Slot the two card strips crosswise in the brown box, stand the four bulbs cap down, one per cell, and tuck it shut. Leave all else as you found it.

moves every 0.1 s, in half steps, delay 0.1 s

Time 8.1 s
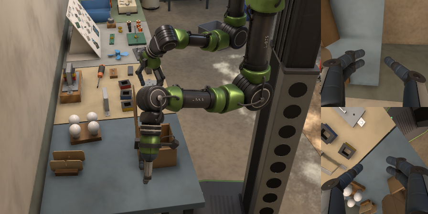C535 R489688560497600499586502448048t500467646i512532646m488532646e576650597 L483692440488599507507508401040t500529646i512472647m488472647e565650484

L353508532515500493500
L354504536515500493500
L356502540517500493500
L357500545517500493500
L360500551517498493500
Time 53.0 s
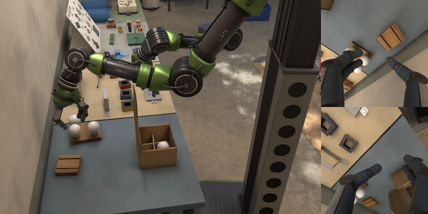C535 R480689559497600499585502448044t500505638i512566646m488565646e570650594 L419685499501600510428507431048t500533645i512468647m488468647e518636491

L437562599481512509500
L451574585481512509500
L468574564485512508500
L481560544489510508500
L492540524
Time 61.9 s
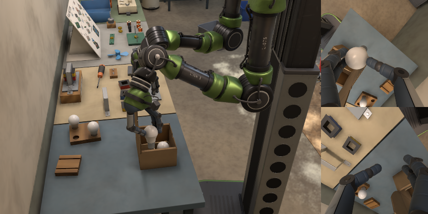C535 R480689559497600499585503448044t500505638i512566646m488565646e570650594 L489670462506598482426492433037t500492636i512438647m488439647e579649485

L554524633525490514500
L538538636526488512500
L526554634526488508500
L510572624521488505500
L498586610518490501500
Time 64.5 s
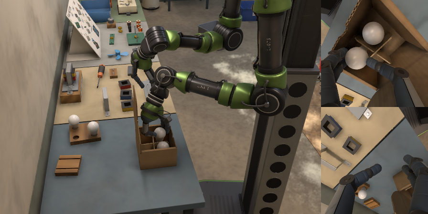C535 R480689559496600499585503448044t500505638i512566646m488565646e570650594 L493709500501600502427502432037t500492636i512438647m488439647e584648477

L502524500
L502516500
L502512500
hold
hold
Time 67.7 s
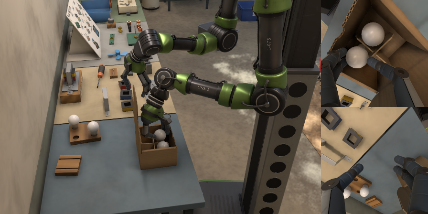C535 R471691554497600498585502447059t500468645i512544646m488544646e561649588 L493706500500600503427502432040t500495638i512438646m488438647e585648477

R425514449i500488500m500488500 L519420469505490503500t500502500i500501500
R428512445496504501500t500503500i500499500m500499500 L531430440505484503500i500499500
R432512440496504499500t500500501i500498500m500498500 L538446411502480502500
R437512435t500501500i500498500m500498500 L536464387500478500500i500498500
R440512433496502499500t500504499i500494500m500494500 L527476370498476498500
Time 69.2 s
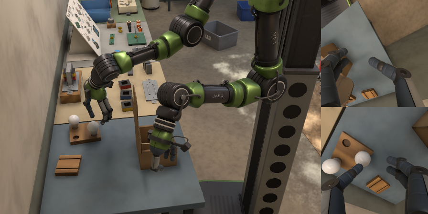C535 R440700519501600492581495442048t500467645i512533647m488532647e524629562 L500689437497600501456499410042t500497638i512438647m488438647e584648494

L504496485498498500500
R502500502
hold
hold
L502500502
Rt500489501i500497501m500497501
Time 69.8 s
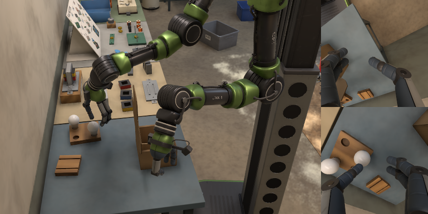C535 R440701519501600492581495442048t500467645i512533647m488532647e524629561 L500689435496600500457498410042t500497638i512438647m488438647e583648494

Ri500494500m500494500
Rt500489500i500494499m500494499
Rt500489500i500493499m500493499
Rt500489499i500494499m500494499
R502498502t500490500i500495500m500495500
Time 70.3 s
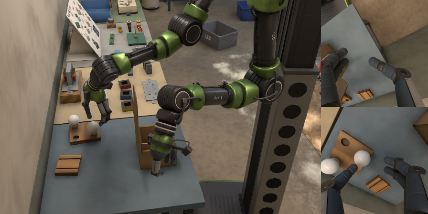C535 R440701519501600492581495442056t500452646i512525646m488525646e524629561 L500689435496600500457498410042t500497638i512438647m488438647e584648494

Rt500492500i500495500m500495500
Rt500494500i500495500m500495500
Rt500494499i500495499m500494499
Rt500494500i500494499m500494499
Ri500494499m500494499
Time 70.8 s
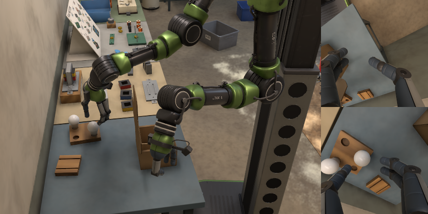C535 R440701519501600492581495442060t500440646i512518646m488517646e524629561 L500689435496600500457498410042t500497638i512438647m488438647e584648494

Rt500496500i500495499m500494499
Ri500495499m500494499
Ri500495499m500494499
Rt500499500i500495499m500494499
Ri500495499m500494498
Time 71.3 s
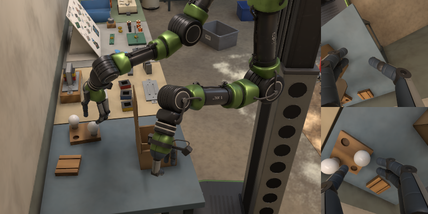C535 R440701519501600492581495442057t500436646i512510644m488508644e524629561 L500689435496600500457498410042t500497638i512438647m488438647e584648494

Ri500495499m500494498
R503498504i500495499m500495498
Ri500495499
Ri500496499
Ri500497499
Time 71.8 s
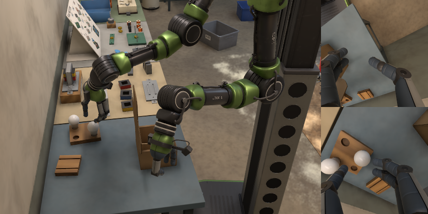C535 R440701519501600492581495442050t500435646i512503643m488501642e524629561 L500689435496600500457498410042t500497638i512438647m488438647e584648494

hold
hold
R500508502
R500516502500500498500
R500526502
R500532500
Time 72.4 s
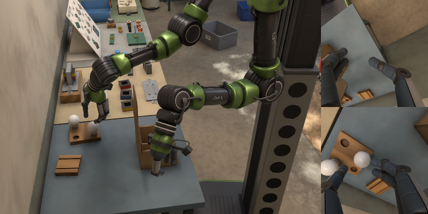C535 R440703519501600492581495442049t500435646i512501642m488501642e523628561 L500689435496600500457498410042t500497638i512438647m488438647e584648494

R502536502
R502536502
R502532502
R502526502
R502520502
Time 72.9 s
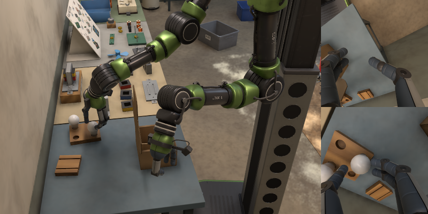C535 R439710519502600492581494442049t500435646i512501642m488501642e521626559 L500689435496600500457498410042t500497638i512438647m488438647e584648494

R502514502
hold
hold
R502500502
hold
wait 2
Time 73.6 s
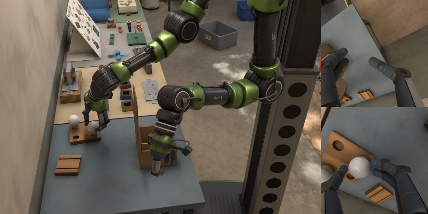C535 R439712519502600492581494442049t500435646i512501642m488501642e520625559 L500689435496600500457498410042t500497638i512438647m488438647e584648494

Rt500504500i500495497m500494497
hold
Rt500504500i500495497m500495497
Rt500504500i500497498m500497498
Rt500505500i500498498m500498498
Rt500505500i500498498m500498498
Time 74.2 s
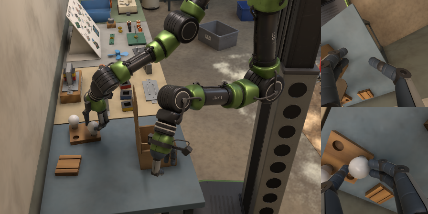C535 R439712519502600492581494442039t500440646i512496639m488496639e520625559 L500689435496600500457498410042t500497638i512438647m488438647e584648494

Rt500506501i500497498
Rt500508501
Rt500509501i500498498
Rt500510501
Rt500511501i500497498m500497498
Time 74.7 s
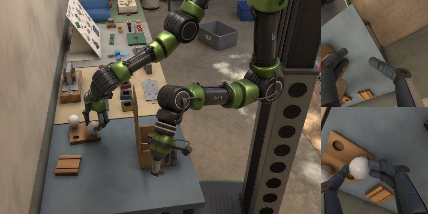C535 R439712519502600492581494442038t500442645i512497638m488497639e520625559 L500689435496600500457498410042t500497638i512438647m488438647e584648494

hold
hold
R502490502
R502478502
R503460504
R505442507500502502500
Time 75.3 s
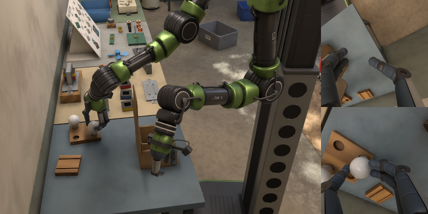C535 R439710519501600492581494442038t500443646i512497639m488497639e521626559 L500689435496600500457498410042t500497638i512438647m488438647e584648494

R513428518
R521418531502504502500
R535416551502506500500
R547418567504506499500
R564426581506508499500
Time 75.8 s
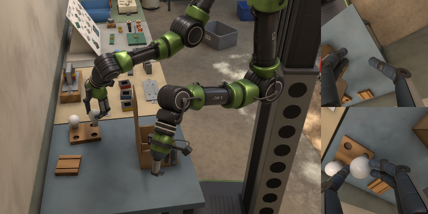C535 R442696524500600493580496440038t500443646i512497639m488497639e529634566 L500689435496600500457498410042t500497638i512438647m488438647e584648494

R579432588508508499500
R595440584508508497500
R609446573505506495500
R622454553505504493500
R631460531503504493500
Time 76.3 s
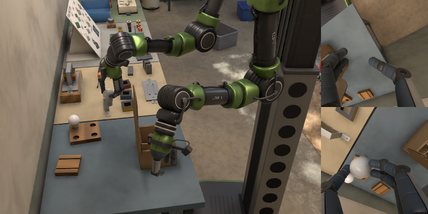C535 R461683540501600497577497436038t500443646i512497639m488497639e545644577 L500689435496600500457498410042t500497638i512438647m488438647e584648494

R634466503501502494500
R632472477499500494500
R623480446497498494500
R607486420495498497500
R584492395494498499500
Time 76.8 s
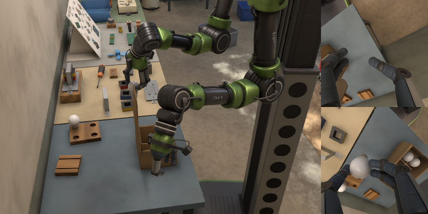C535 R483678537504600497576495436038t500443646i512497639m488497639e557647581 L500689436496600500457498410042t500497638i512438647m488438647e584648494

R565500378494496499500
R544510369492496501500
R527520366492496503500
R510540377495496505500
R497558395497496505500
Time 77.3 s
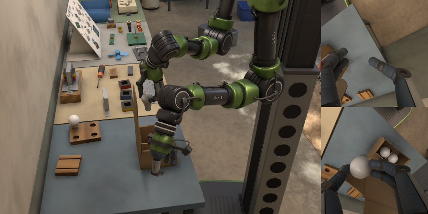C535 R493679513503600493578493437038t500443646i512497639m488497639e555645571 L500689435497600500457498410042t500497638i512438647m488438647e583648494

R492570424
R493574455498498502500
R494562479
R499546492
R500526498
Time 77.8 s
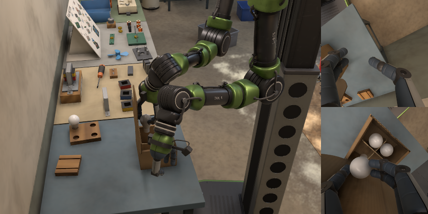C535 R492693500502600493579494439038t500443646i512497639m488497639e553643565 L500689435496600500457498410042t500497638i512438647m488438647e584648494

hold
R502504502
hold
hold
R503506504500498500500
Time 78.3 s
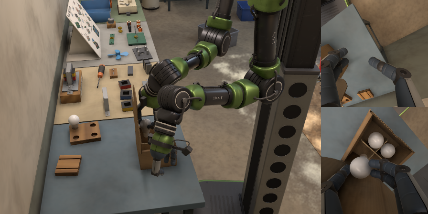C535 R492695500502600492579494439038t500443646i512497639m488497639e553643565 L500689435496600500457498410042t500497638i512438647m488438647e584648494

R501514504
R501526504
R501536504500498500500
R503542504
R503544504
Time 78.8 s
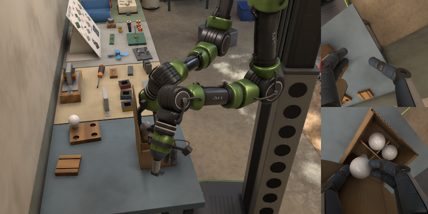C535 R492700500502600492580494440038t500443646i512497639m488497639e553643566 L500689435496600500457498410042t500497638i512438647m488438647e584648494

R503544504
R502542502
R502540502
R502538502
R502530502
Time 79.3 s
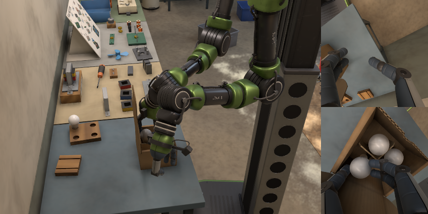C535 R492708500502600493580494440038t500443646i512497639m488497639e553643565 L500689435496600500457498410042t500497638i512438647m488438647e584648494

R500524502
R500516502
R500512502
hold
hold
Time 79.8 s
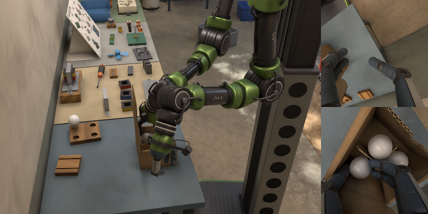C535 R492712500502600492580494440038t500443646i512497639m488497639e552642565 L500689435496600500457498410042t500497638i512438647m488438647e584648494

hold
hold
Rt500496500i500503503m500503503
Rt500495500i500504503m500504503
Rt500494500i500505503m500505503
Rt500494499i500506503
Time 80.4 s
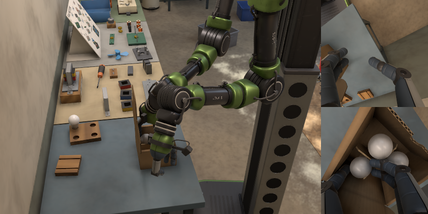C535 R492712500502600492580494440044t500439646i512500641m488501642e552642565 L500689435496600500457498410042t500497638i512438647m488438647e584648494

Rt500496499i500506503m500501500
Rt500499499m500499500
Rt500502500
Rt500503500i500503503
Rt500504500i500502502
Rt500504500
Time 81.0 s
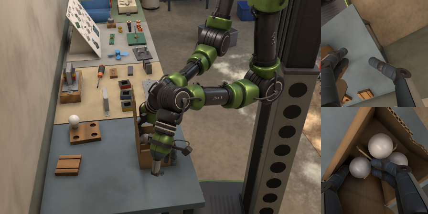C535 R492712500502600493580494440044t500440645i512501642m488501642e552642565 L500689435496600500457498410042t500497638i512438647m488438647e583648494

Ri500501501
Rt500501500
Rt500498501
Rt500497501i500500501
Rt500497501 L498498502t500516506i500503500m500504500
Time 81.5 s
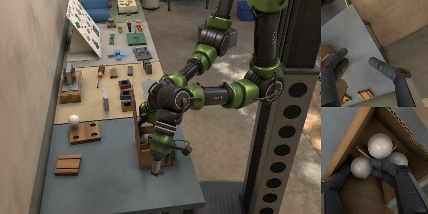C535 R492712500502600492580494440044t500440646i512501642m488501642e552642565 L500689435496600500457498410042t500497638i512438647m488438647e583648494

R502498502t500499500 L485498505500502502500t500536508i500511500m500512500
R503492504i500501500 L463500508502506502500i500511500m500512500
R503478504 L430502515505512503500i500511500m500512500
R502462502 L399506527507516505500i500511500m500512500
R502442502 L379506540509520505500i500511500m500512500
